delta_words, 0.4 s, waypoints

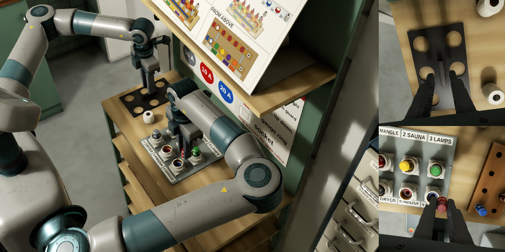R -23 1084 798, 0 100 -1, 55 -1 -84, 20. L -161 1148 1145, 1 100 0, 54 0 -84, 30. Base. Camera 1202, -1 77 64, 100 1 0

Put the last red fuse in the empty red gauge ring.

R left 59 down 15 away 65 tipaway 1 close 20 L near 1 tipaway 0 B500500500
